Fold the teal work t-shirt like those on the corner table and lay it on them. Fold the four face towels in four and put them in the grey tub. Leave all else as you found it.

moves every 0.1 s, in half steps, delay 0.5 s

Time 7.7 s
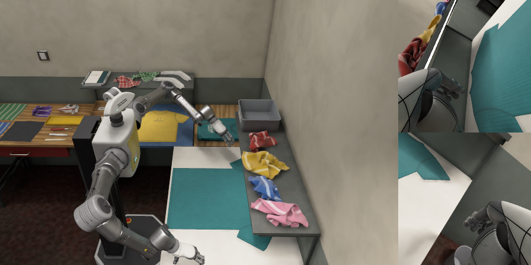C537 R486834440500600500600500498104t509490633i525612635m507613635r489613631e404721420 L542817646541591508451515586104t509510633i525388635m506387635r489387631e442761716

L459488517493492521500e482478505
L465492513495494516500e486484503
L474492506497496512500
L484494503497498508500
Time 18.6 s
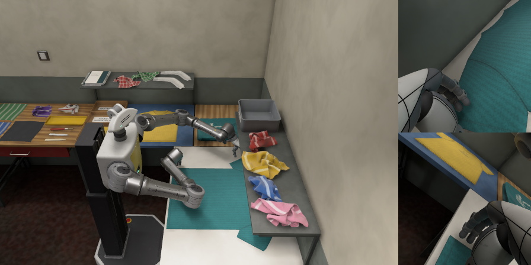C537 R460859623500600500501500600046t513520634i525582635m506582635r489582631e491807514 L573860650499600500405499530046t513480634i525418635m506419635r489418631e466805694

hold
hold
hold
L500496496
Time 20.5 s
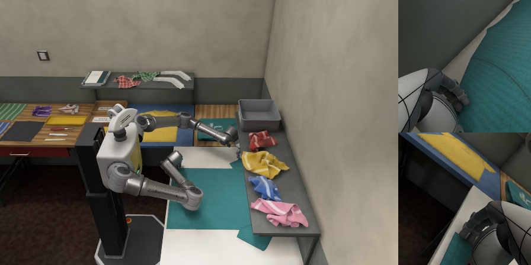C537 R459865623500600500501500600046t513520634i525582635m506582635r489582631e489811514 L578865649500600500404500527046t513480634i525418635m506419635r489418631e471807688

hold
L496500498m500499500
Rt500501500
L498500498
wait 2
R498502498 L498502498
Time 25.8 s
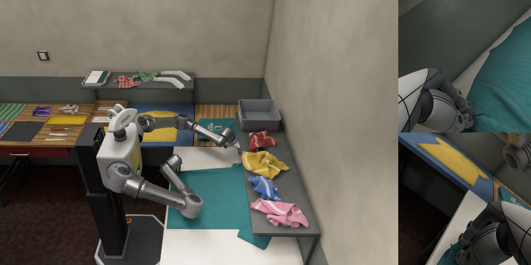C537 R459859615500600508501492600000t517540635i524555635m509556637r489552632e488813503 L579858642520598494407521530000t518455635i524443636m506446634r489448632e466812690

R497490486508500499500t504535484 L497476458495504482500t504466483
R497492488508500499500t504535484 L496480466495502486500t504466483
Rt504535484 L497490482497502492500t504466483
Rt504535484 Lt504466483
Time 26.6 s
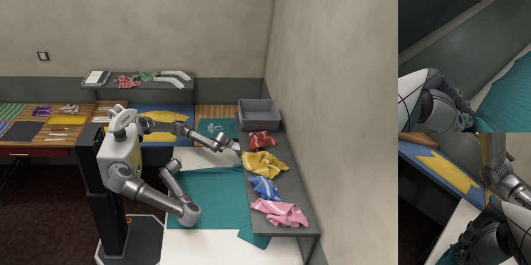C537 R459854610500598520501480598000t517540635i524555635m509556637r489552632e485816492 L579848627543589484417546531000t518455635i524443636m506446634r489448632e461825687

Rt504535484 Lt504466483
Rt504535484 Lt504466483
Rt504535484 Lt504466483
R498498496502500500500t504535484 L499494486t504466483
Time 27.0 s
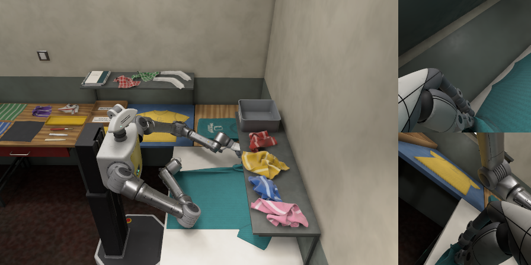C537 R459854610500598521501479598000t517540635i524555635m509556637r489552632e485816491 L579848626544588484417547531000t518455635i524443636m506446634r489448632e460825687

R497498490504500500500t504535484 L500490466500500498500t504466483
R499496484506500500500t504535484 L498488448t504466483
R499496482508500501500t504535484 L498486442500500496500t504466483
R499496482508500501500t504535484 L498486444t504466483e518512467
R497498484508500499500t504535484 L498486446498500496500t504466483e518510467
R497498484508500499500t504535484 L500488446t504466483
R497498484508500499500t504535484 L500494446t504466483
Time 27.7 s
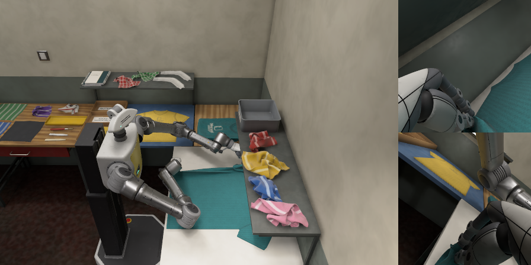C537 R459854610500598522501478598000t517540635i524555635m509556637r489552632e484817490 L579847623544588483417547531000t518455635i524443636m506446634r489448632e461826685

R499500482508500499500t504535484 L500500446t504466483
R499504482508500499500t504535484 L498504444502500502500t504466483
R497506484508500499500t504535484 L498506446t504466483
R497506484506500500500t504535484i497481491 L500508446500500502500t504466483
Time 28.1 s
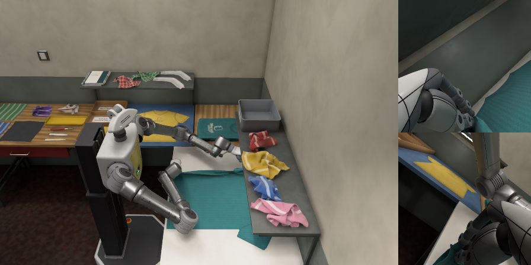C537 R459853607500596527502473596000t517540635i524556635m509557637r489552632e481819484 L579845612546587483418549531000t518455635i524443636m506446634r489448632e464829678

R497506484506500502500t504535484 L500508446500500504500t504466483
R499506484508500501500t504535484 L498508446t504466483
R499506484508500499500t504535484 L498508446502500502500t504466483
R497506484508500499500t504535484 L500508446502500504500t504466483e521498458
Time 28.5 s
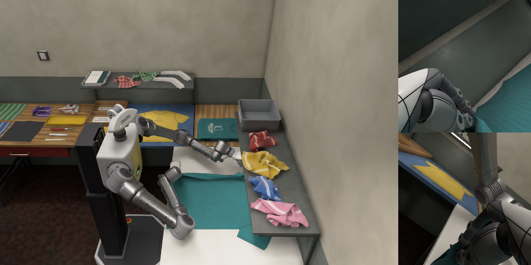C537 R459854603501594533501467594000t517540635i524556635m509557637r489552632e477822477 L579845600546587483418549531000t518455635i524443636m506446634r489448632e468832670

R497508484508500499500t504535484 L500514450503500508500t504466483
R499510486506500500500t504535484 L501520452505500512500t504466483
R499512486506500500500t504535484m496485492 L501522452505500514500t504466483
R497514486506500502500t504535484 L501522454505500516500t504466483
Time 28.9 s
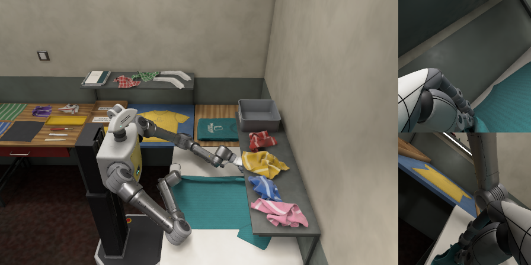C537 R459855600500592538502462592000t517540635i523556635m509557637r489552632e472825472 L579847588544588483417547531000t518455635i524443636m506446634r489448632e471834661

R497516486506500502500t504535484 L501524452505500516500t504466483
R499516486506500500500t504534484 L503522452507500514500t504467483
R499514484506500500500t504534484 L503524454507500516500t504467483
R497512486506500500500t504534484 L501522454505500516500t504467483
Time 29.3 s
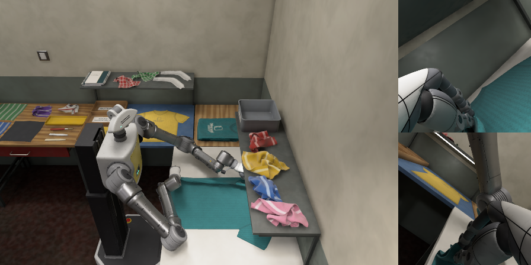C537 R459857597501590543501457590000t517540635i523556636m509557637r489552632e467828466 L580851577538591486415541532000t518455635i524443636m506446634r489448632e475833652

R497510490t504534484 L499516464503500512500t504467483
R498506496t504534484 L499506482t504467483
Rt504534484 Lt504467483
Rt504534484 Lt504467483
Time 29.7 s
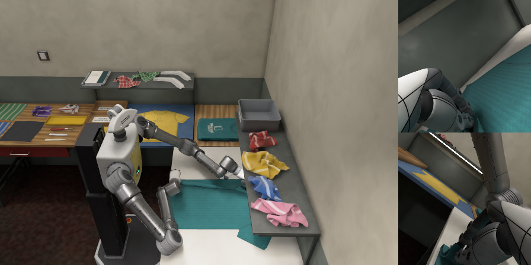C537 R459860594501588547502453588000t517541635i523556636m505554637r489552632e462830461 L580857567528596490411530534000t518454635i524443636m506446634r489448632e480830641

Rt504534484 Lt504467483
R498498500t504534484 Lt504467483
Rt504534484 L498498502t504467483
R500498504t504534484 L498496504t504467483
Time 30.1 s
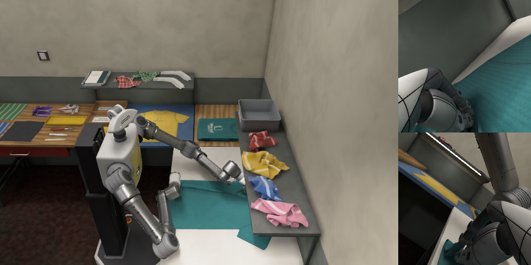C537 R459862592501587550501450587000t517541635i523556636m505554637r489552632e458831458 L580861559519598493408521535000t518454635i524442636m506446634r489448632e483827633

Rt504534484 Lt504467483
Rt504534484 Lt504467483
Rt504534484 Lt504467483
Rt504534484 Lt504467483
Rt504534484 L498496502t504467483
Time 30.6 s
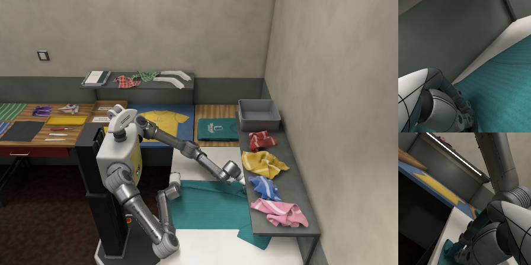C537 R459862592501587550502450587000t517541635i523556636m505554637r489552632e458831458 L580861560520598492409521535000t518454635i524442636m506446634r489448632e483827633

R496492506t504534484 L493484513497498492500t504467483
R497486512498500500500t504534484 L490470525495498486500t504467483
R497484516496500500500t504534484 L488464531495500482500t504467483e485512543
R499484516t504534484 L488466529495500482500t504467483
R499482514496500500500t504534484 L488466529493500482500t504467483
R497482514t504534484 L488468531493500484500t504467483
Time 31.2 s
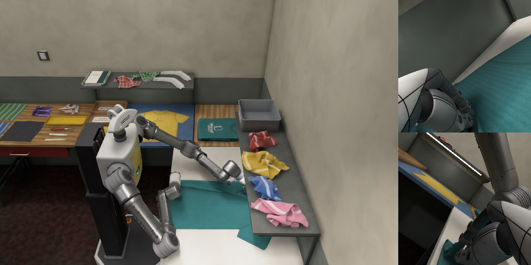C537 R459862592501587550502450587000t517541635i523556636m505554637r489552632e458831459 L580860560520598492409522534000t518454635i524442636m506446634r489448632e483827633

R497486516496500498500t504534484 L489474537495500488500t504467483
R497490518496500498500t504534484 L489480543497500492500t504467483
R497492520496500500500t504534484 L489484547498500494500t504467483
R499492520496500500500t504534484 L489484547498500494500t504467483
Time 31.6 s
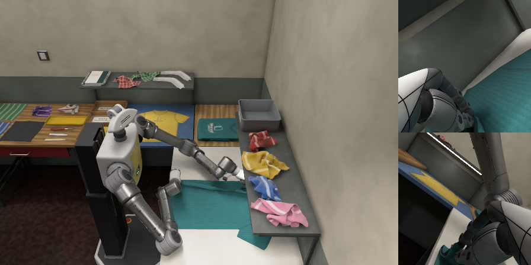C537 R459859595500588548502452588000t517541635i523556636m505554637r489552632e462830462 L578853566533594488412535533000t518454635i524442636m506446634r489448632e479831642

R499492520496500498500t504534484 L489484547498500494500t504467483
R497492520496500498500t504534484 L491484543498500494500t504467483
R497494512496500500500t504534484 L494490527t504467483
Rt504534484 L497496508t504467483
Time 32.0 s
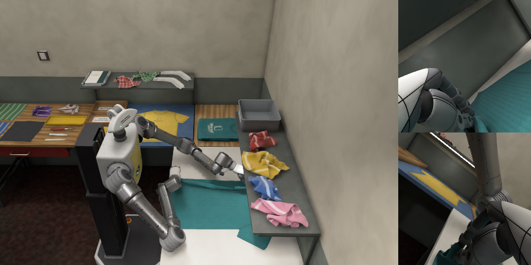C537 R459856599500589545501455589000t517541635i523556636m505554636r489552632e466829466 L577848574540590485415543531000t518454635i524442636m506446634r489448632e475834650

Rt504534484 Lt504467483
Rt504534484 Lt504467483
Rt504534484 Lt504467483
Rt504534484 Lt504467483
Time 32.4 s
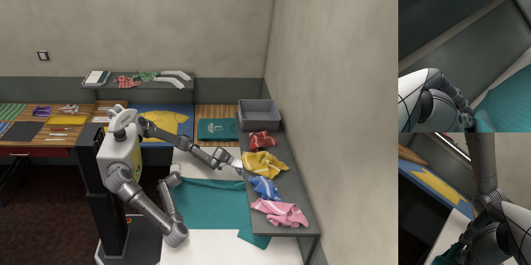C537 R459855603501591542501458591000t517541635i523556636m505554636r489552632e470829472 L575845584544588484417547530000t518454635i524442636m506446634r489448632e471835659

Rt504534484 Lt504467483
Rt504534484 Lt504467483
Rt504534484 Lt504467483
R497502492t504534484 L499506488502500504500t504467483
R499506484t504534484 L498516472505500510500t504467483
R499506480t504534484 L497522464505500512500t504467483e522486474
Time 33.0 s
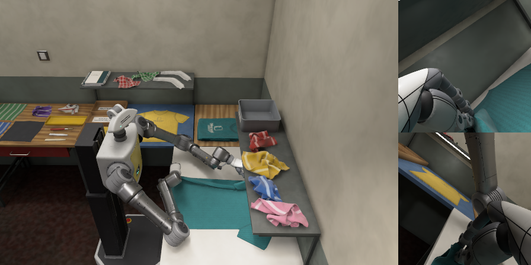C537 R459855603500591542501458591000t517541635i523556636m505554636r489552632e470828473 L575845584544588484417547530000t518454635i524442636m506446634r489448632e471835660

R499506480t504534484 L497524462505500514500t504467483e522486472
R499508480t504534484 L500522468505500514500t504467483
R499508482t504534484 L498522470505500514500t504467483
R497508484498500500500t504534484 L498520472505500514500t504467483
R497512484494500500500t504534484 L500522476505500516500t504467483
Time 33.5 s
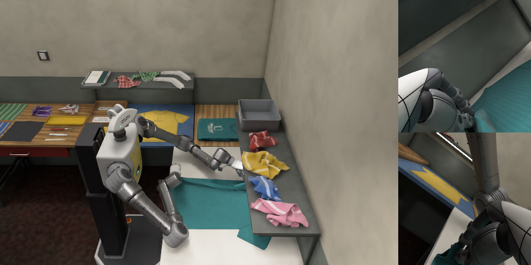C537 R459856601500591542501458591000t517541635i523556636m505554636r489552632e469828471 L575847580540591485415542531000t518454635i524442636m506446634r489448632e472834657

R499514486492500501500t504534484 L501524480505500516500t504467483
R499512486492500499500t504534484 L501522482507500516500t504467483
R499512486492500499500t504534484 L501522482507500516500t504467483
R497512488492498501500t504534484 L501520480505500514500t504467483
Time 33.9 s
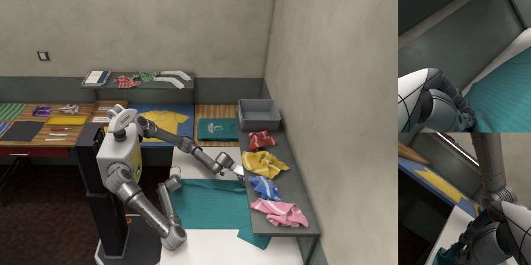C537 R459858597500591542502458591000t517541635i523556636m505554636r489552632e467828467 L575853573530595489411532533000t518454635i524442636m506446634r489448632e477832651

R497508492t504534484 L499514486503500510500t504467483
R498502496498500500500t504534484 Lt504467483
R498500500t504534484 Lt504467483
Rt504534484 Lt504467483
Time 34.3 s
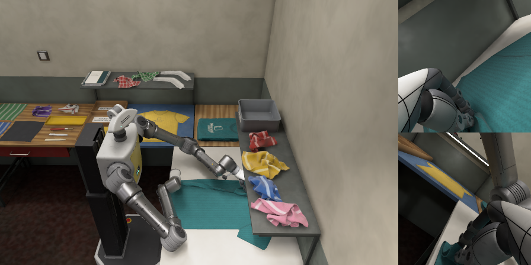C537 R459861593501593537502463593000t517541635i523556636m505554636r489552632e467826465 L575859569519598493408520534000t518454635i524442636m506446634r489448632e480829645

Rt504534484 Lt504467483
Rt504534484 Lt504467483
Rt504532485i498482492m501490494r500501500 Lt504470485i497520491m500507496r500499500
R498498500496500500500t501516493i500495497m501501497r500508500 Lt501487493i500507496m500496499r500491501
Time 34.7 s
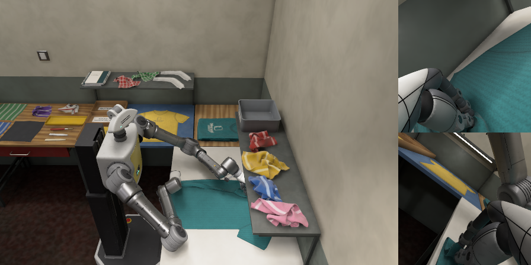C537 R459863591500594534501466594000t517541635i523556636m505554636r489552632e468824464 L575862567513599495407514535000t518454635i524442636m506446634r489448632e482827640

R498498500494500498500t498494499i503513500m501517499r500519501 L498496500t497511500i500488500m500485501r500480501
R498500500494500498500t497482500i503518500m501523500r500523501 L498496500500500502500t496524500i500482500m500481501r500477501
R498498498496500500500t496478501i501517500m500520500r500514500 L498496498t496526501i499483500m500485501r500487499
R498498498494500500500t498486501i501512500r500509499 Lt498515500i500488499m500489500r500491499
R498500498494500500500t499496500m499502500r500505499 L498496498502500500500t499504500
R498498500494500500500i500502500 Li500498500
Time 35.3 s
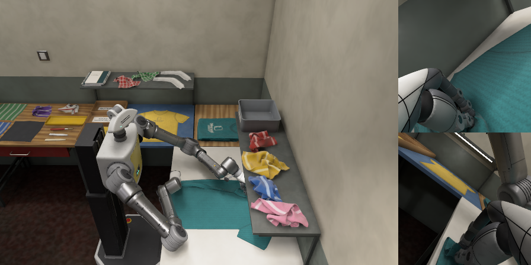C537 R459863591500594533501467594000t517541634i521557636m507555636r489554632e469824464 L575862567513599495407514534000t518454634i526443636m506445634r489446632e482827640

R498498500494500498500 L500496500500500502500t500499500
R498498500494500498500
R498498498496500500500 L498496498
R498498498496500500500
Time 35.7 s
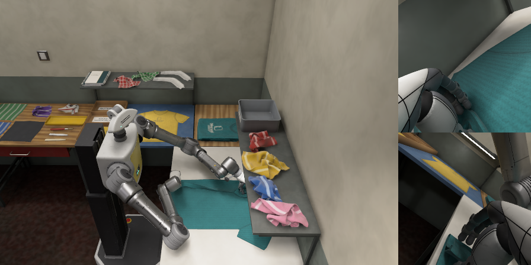C537 R459863591500596529501471596039t514523634i525577635m507579635r489575632e471822466 L575861566512599495407513534038t514478634i525424635m506425635r489424632e483826640

R498500498494500500500e517480507 L498498498502500502500
R498498500494500500500
R500498500496500500500 L498496500
L498496500
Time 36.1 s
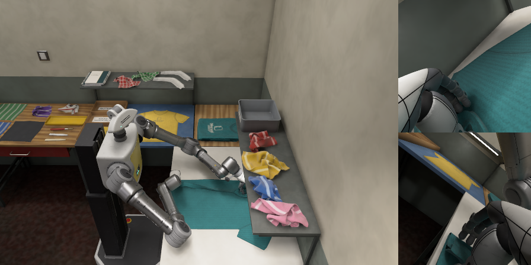C537 R459863591500597525501475597040t514522634i525579635m506579636r489579632e473820467 L575861566511599496407512535040t514477634i525421635m506421635r489421632e483826639

hold
hold
R496498506488500499500 L492488503497500492500
R497496512478500500500 L488478503493500484500
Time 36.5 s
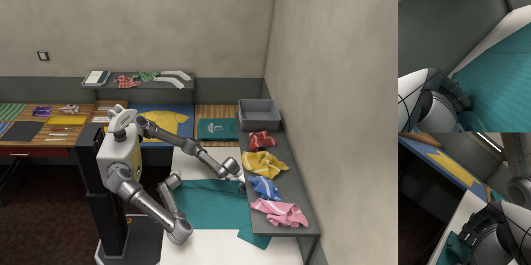C537 R459863590500598522501478598040t514522634i525579635m506578636r489579632e475817469 L575861566510599497407510535040t514477634i525421635m506421635r489421632e484825639

R499494516474500500500 L488474505493500482500
R499494516474500500500 L488474505493500480500
R499494514474500500500 L488476503493500480500
R499494514474500500500 L486476503495502482500
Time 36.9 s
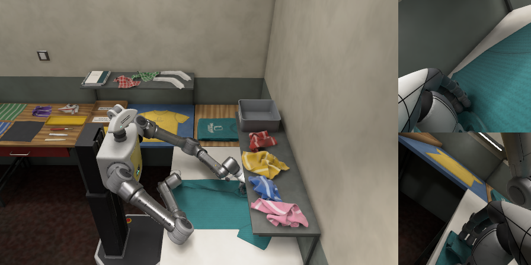C537 R459863590500598520502480598040t514522634i525579635m506578636r489579632e476817469 L575860566511599497407511535040t514477634i525421635m506421635r489421632e484825638

R499494514474500498500 L476478506495502486500
R497496512476500500500 L465482511497502492500e484510529
R498504506486500499500 L457482513498504496500
R500512498 L453484513500506500500
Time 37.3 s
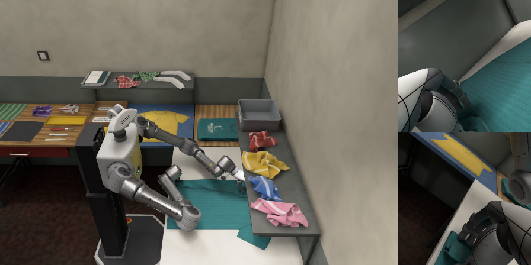C537 R459862592499600501501499600040t514522634i525579635m506578636r489579632e485809481 L573855566524597491409526534040t514477634i525421635m506421635r489421632e480830643

R499510484 L451484512500506502500
R498502472502500500500 L451484514500504502500
R498498468 L449484514500504500500
R500498468502500500500 L449484514500506500500
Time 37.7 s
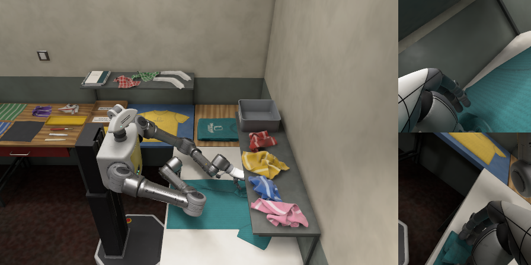C537 R459862594499599483502517599040t514523634i525579635m506578636r489579632e492799495 L568851568532594488412534534040t514477634i525421635m506421635r489421632e476833649

R500500468 L451484514502506502500
R500500468502500500500 L453486515502506502500
R500498468502500500500 L458484523502506506500
R498498468502500500500 L464480531505508508500
